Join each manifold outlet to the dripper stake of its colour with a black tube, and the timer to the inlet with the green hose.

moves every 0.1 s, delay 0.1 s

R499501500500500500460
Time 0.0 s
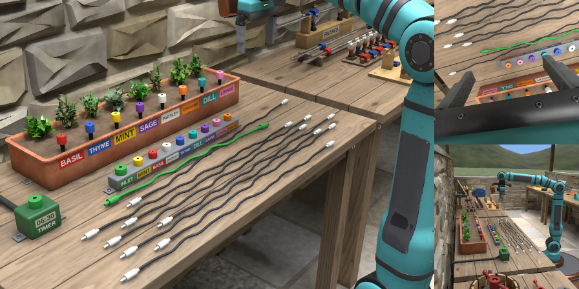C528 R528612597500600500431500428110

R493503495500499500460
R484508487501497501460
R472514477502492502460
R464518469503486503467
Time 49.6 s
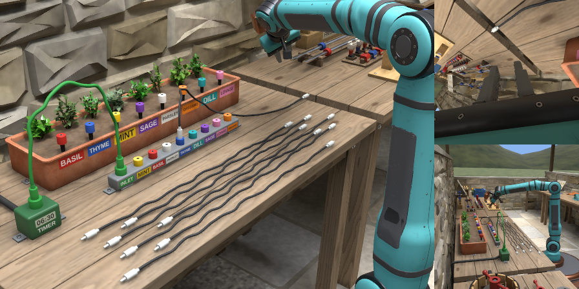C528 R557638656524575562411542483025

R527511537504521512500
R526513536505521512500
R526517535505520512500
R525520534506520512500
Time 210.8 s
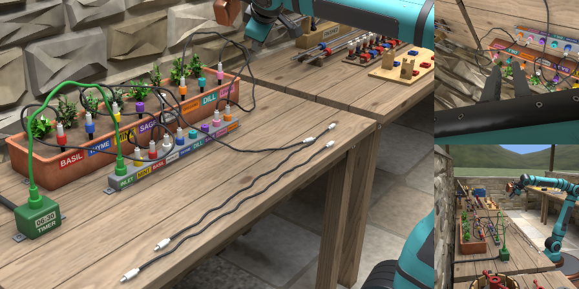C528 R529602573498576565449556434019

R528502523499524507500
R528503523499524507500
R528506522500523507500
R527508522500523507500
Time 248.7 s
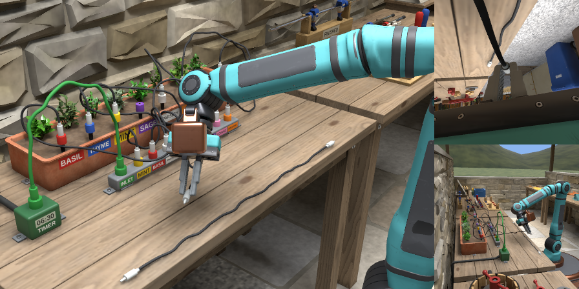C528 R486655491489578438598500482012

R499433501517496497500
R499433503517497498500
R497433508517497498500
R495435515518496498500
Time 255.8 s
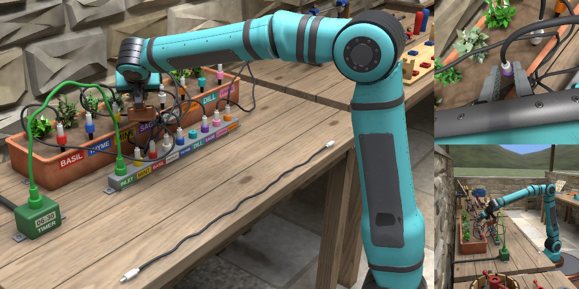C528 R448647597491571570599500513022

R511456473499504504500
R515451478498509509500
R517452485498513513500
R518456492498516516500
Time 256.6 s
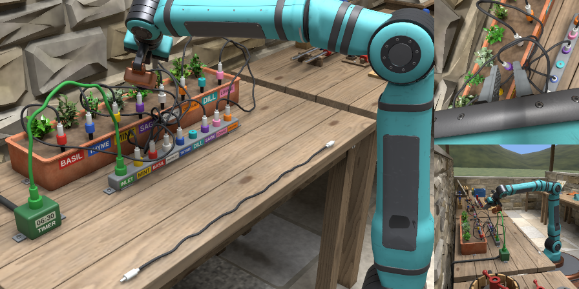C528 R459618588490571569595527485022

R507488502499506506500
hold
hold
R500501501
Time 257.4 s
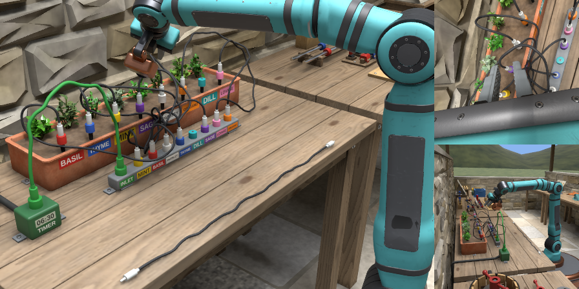C528 R463612588491571570590537475022

R534477503498517517500
R536482503497518517500
R537485503497518517500
R539489503498517516500
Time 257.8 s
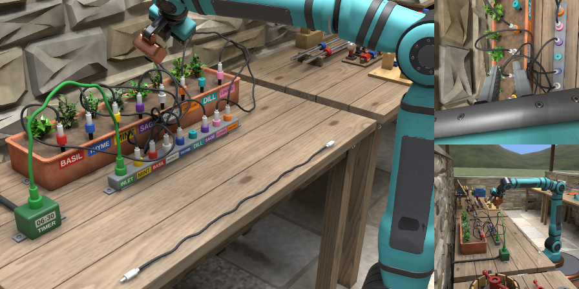C528 R475605589490571569573552456022

R540492503498517516500
R540496503498517516500
R540497503497517517500
R540499503498517517500
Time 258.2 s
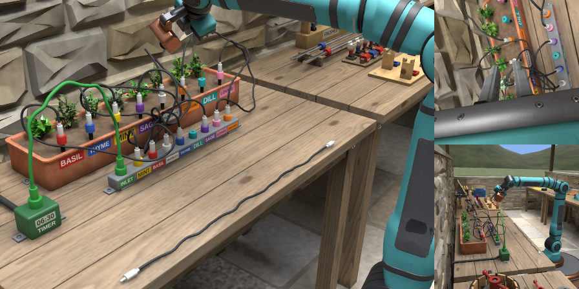C528 R489603590490571570552563442022

R541500503498517517500
R541501503498517516500
R541501503497517516500
R541501503497518516500
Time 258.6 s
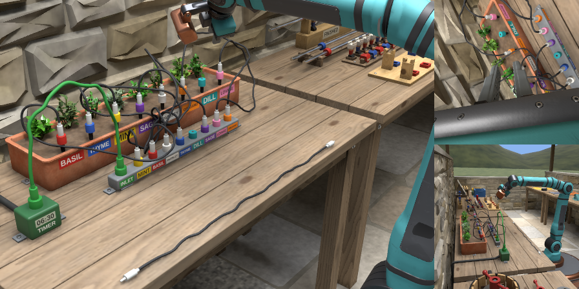C528 R503603590490571570526569433022

R540501503497519516500
R540501503498520514500
R539501503498520512500
R539501503498521511500
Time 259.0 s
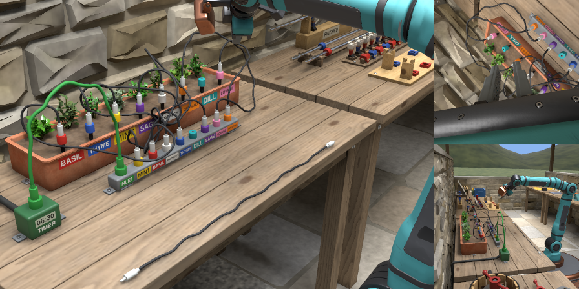C528 R517603591493572569497569428022

R539501503497521511500
R539501503498521511500
R539500503499521511500
R538501503499522511500
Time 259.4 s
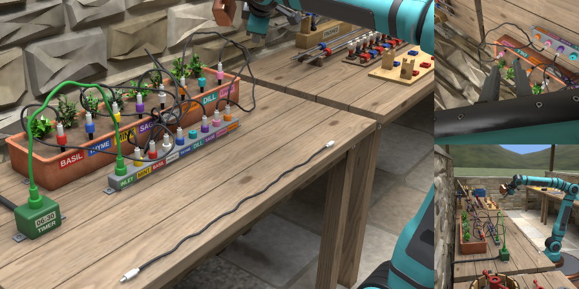C528 R531603592501573568470565430022

R539501503500522511500
R538504502500522510500
R538505503500522510500
R537508502501522510500
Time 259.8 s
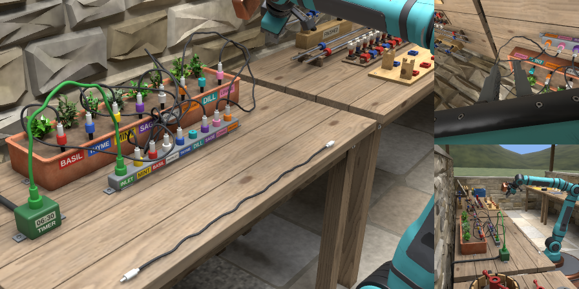C528 R544604593509574567445560441022

R537510503501522510500
R536514502502522510500
R535517503502521510500
R533521502503521510500
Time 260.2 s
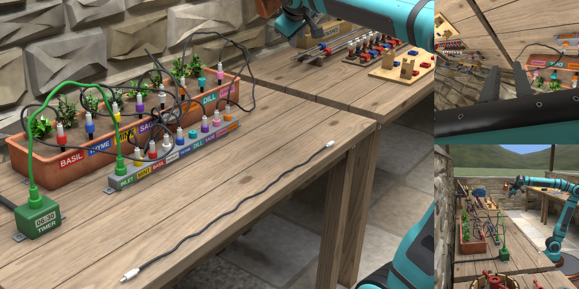C528 R557608594516574565425552459022

R531524502503522509500
R527527502504522509500
R525530503504522509500
R522533502504521510500
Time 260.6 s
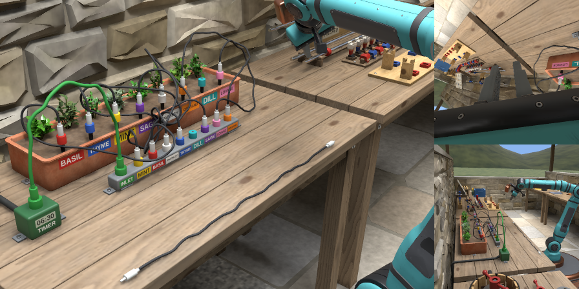C528 R567616594524574563412544482022

R520534502505522509500
R518535501505522509500
R515536501506522509500
R514537501506521509500
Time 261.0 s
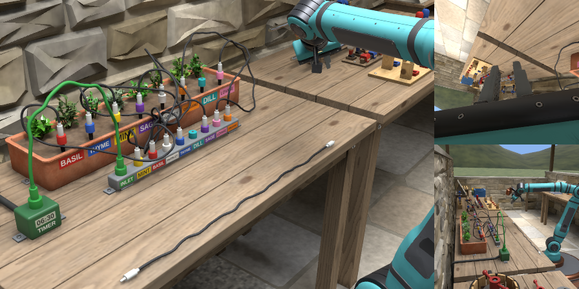C528 R574628594531574560406533508022

R513538502506521508500
R513538502507521508500
R512538502507521508500
R511538501508521508500
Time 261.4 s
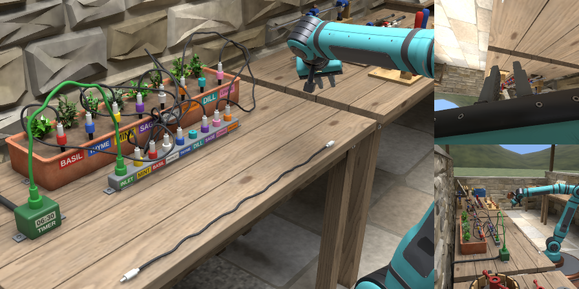C528 R579641595539572557409522534022

R510539501508521508500
R509541501509521508500
R509543501509520509500
R508548501508517508500
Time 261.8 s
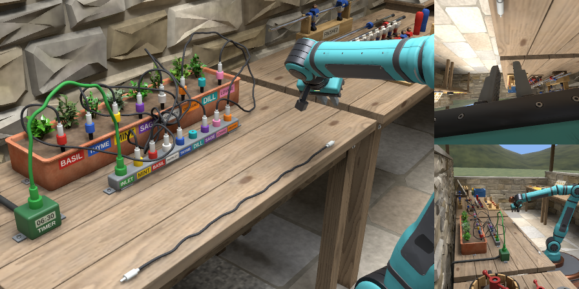C528 R582654595545571554418509557022

R507550501506513507500
R504546501504507504500
R501537501
R499522500
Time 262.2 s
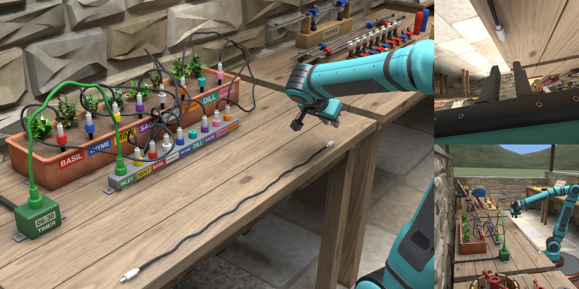C528 R584670595547571553425500566022

R499510500
hold
hold
hold
hold
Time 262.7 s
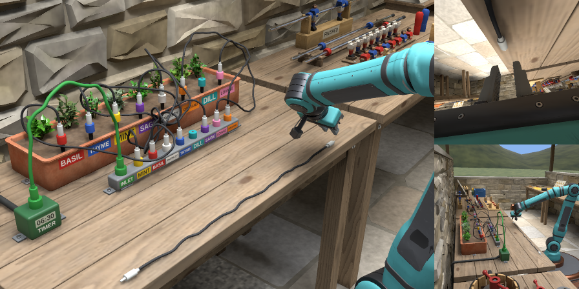C528 R584672595547571553425500566022

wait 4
R498508500
R498516500
R498522500
R499522501
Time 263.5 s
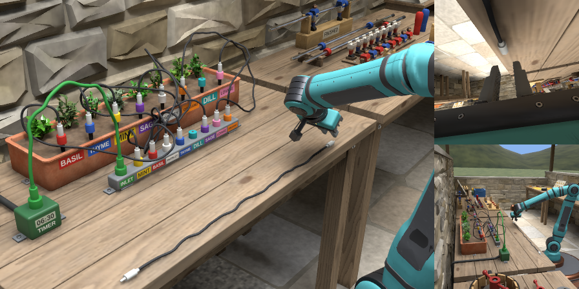C528 R584676595547570553425500566022

R499521501
R499518501
R499513500
R499509500
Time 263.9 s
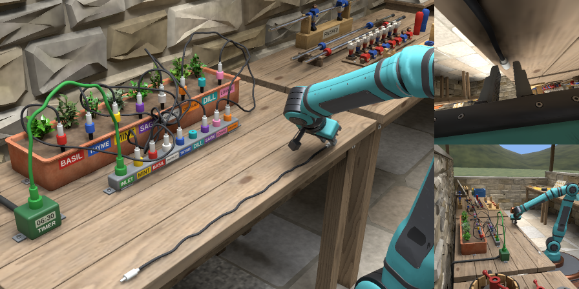C528 R584682595547570553425500566022

hold
hold
hold
R500501501499500500493
hold
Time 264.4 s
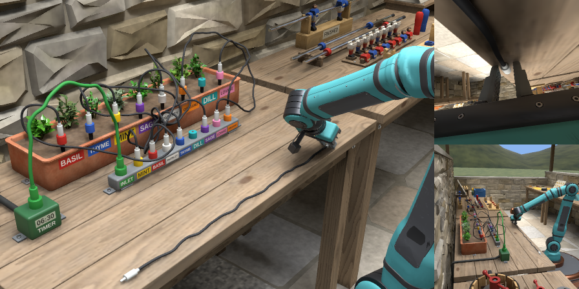C528 R584683595547571553425500566022

hold
R499500500
R499500500500500500485
hold
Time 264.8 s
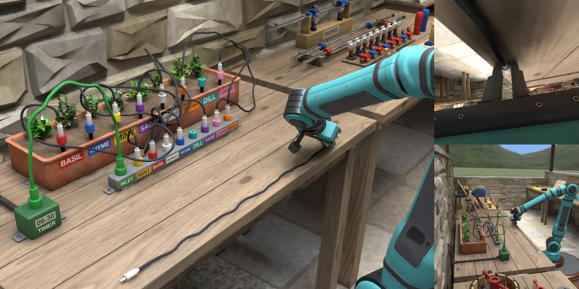C528 R584683595547571553425500566013

hold
hold
R499490500
R499478500500501500500
R499462500498503502500
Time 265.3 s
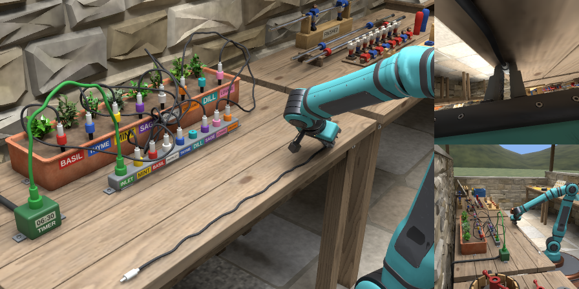C528 R584682595547571553425500566011

R499451501496504504500
R499443501492507507500
R499439501490509510500
R499437501489511512500
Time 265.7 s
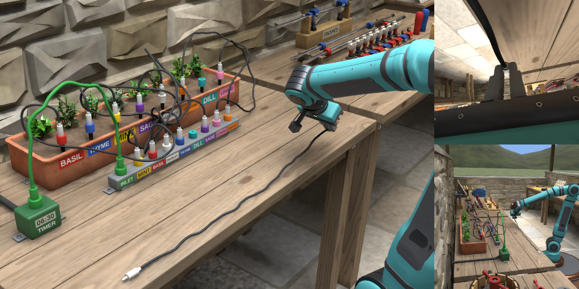C528 R584665595545576546429500570010

R499436501489512513500
R498436501489512513500
R495437501489512513500
R488438501489511514500
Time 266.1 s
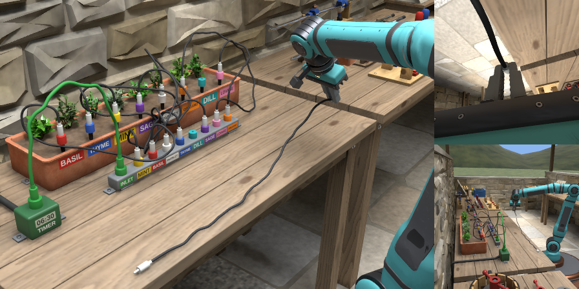C528 R583643595538588530439499579010

R479441501489511514500
R466447500490512515500
R454456500490512516500
R442469500491513516500
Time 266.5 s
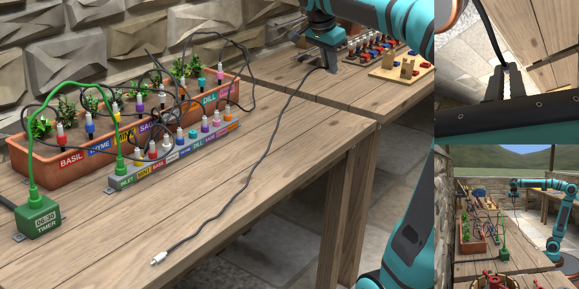C528 R576623595525596514451500587010

R434480500491513517500
R430491500492513518500
R428497500493513519500
R427501499494513519500
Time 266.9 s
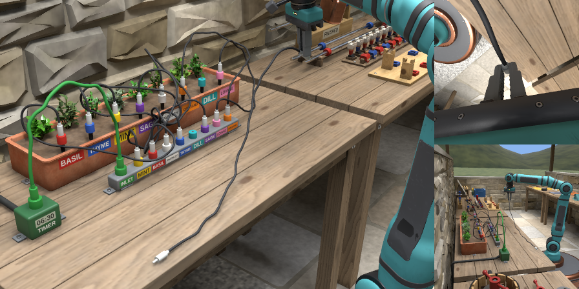C528 R554616595507600502464500593010

R426502499494513519500
R426502499494513520500
R425502500495513520500
R426503499496513520500
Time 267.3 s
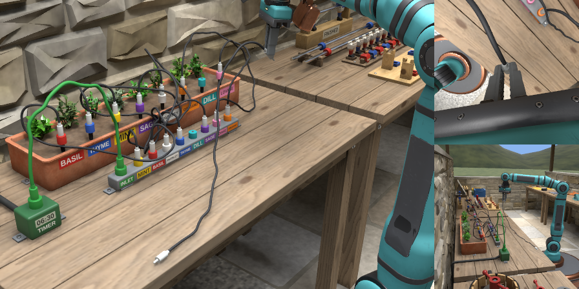C528 R530615594485599496478500598010

R426504499497513520500
R427509499498514521500
R430515499499514521500
R435527499500513520500
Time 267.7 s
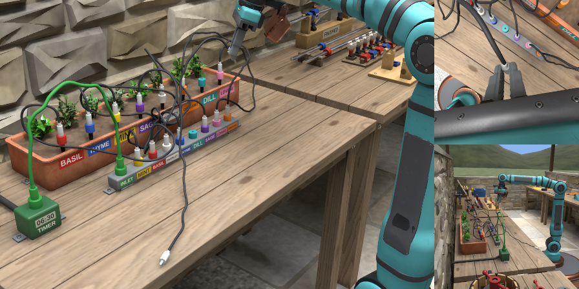C528 R506616594462592497493501600010

R444539499500513519500
R456551500501513519500
R469559500501513519500
R482564500502511517500
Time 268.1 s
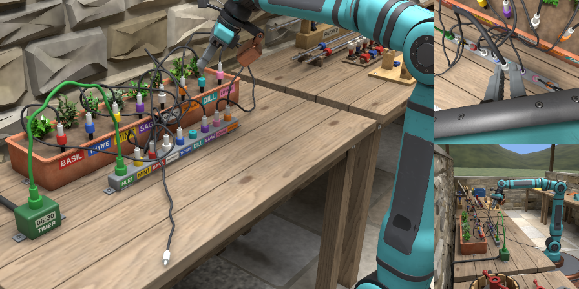C528 R488629594442582504508501600010

R492566500502510514500
R498563500502507510500
R500558500502505506500
R500547500
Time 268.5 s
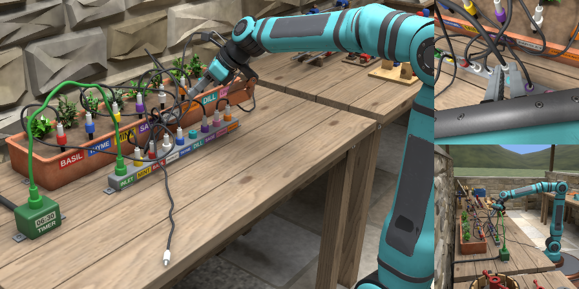C528 R484649593430571512518501598010

R500536500
R500521500
hold
hold
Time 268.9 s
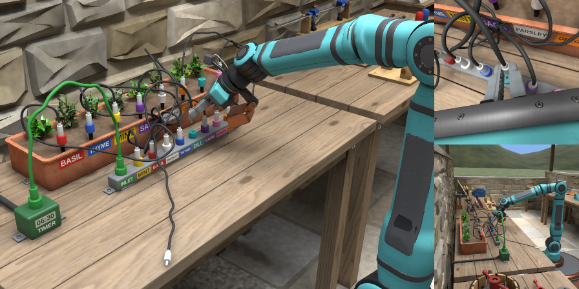C528 R485660593430570514520500598010

hold
R499501501
hold
hold
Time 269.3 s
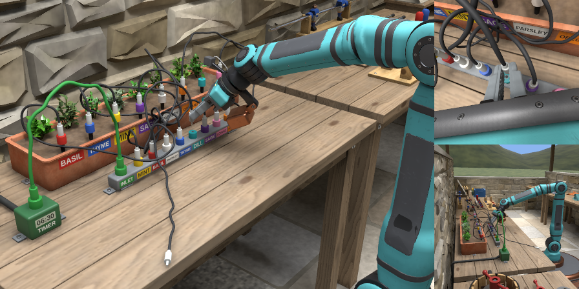C528 R485661593430570514519500598010

hold
hold
hold
R500505497
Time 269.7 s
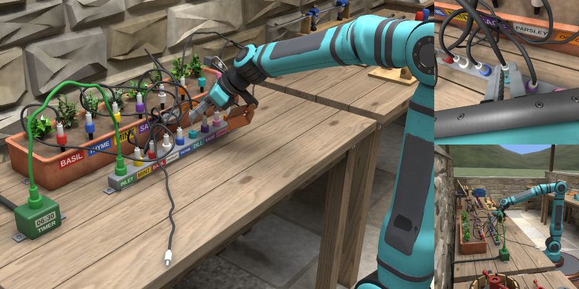C528 R485661593430570514519500598010

R501509494
R502512493
R501512495
R500510498
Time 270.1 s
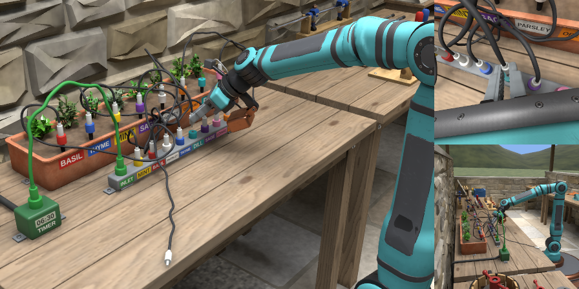C528 R485663592430570514519500598010

R499508500
R499508500
R499509500
R498512500499500499500
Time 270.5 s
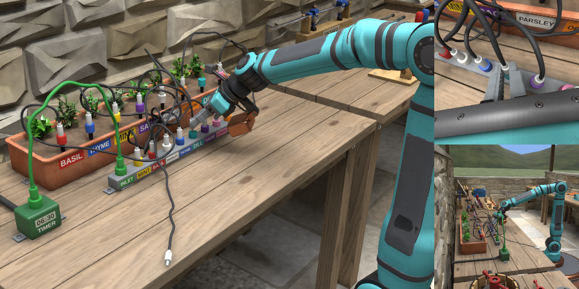C528 R485666591430570514520500598010

R497516501499500497500
R496520501498500496500
R496523501498500495500
R496525501498500495500
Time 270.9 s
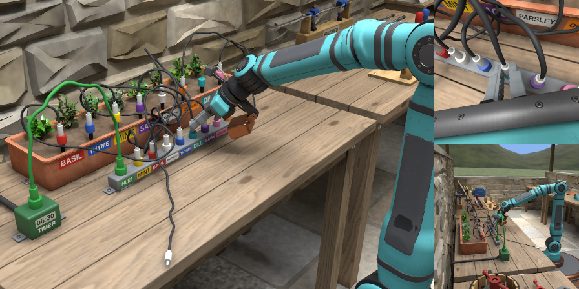C528 R485667591430570514520500598011

R495526501498500494500
R495523501
R496521501
R498512501499500498500
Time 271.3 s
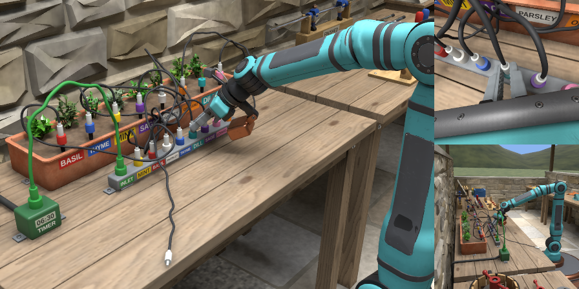C528 R485668591431571514520500598012

R500502500500500501500
R501499500500500502500
R501498500
hold
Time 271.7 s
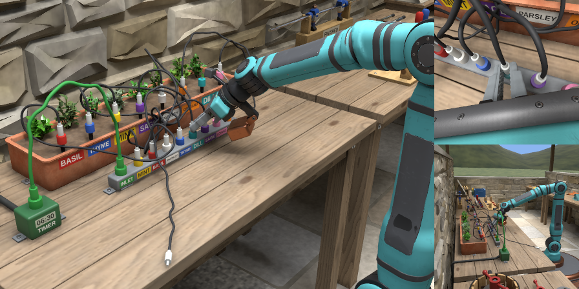C528 R485668591430570514520500598012

hold
R500498500500500501510
hold
R500499500500500500500
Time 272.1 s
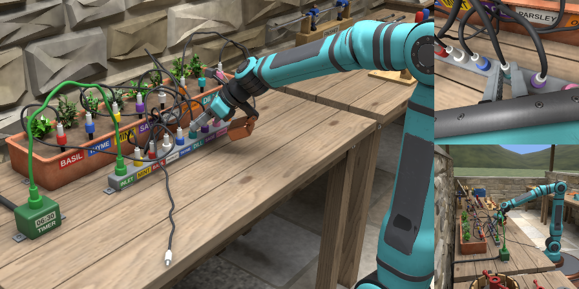C528 R485668591429569514520501598022

hold
R501500500
R509492499
R520482497
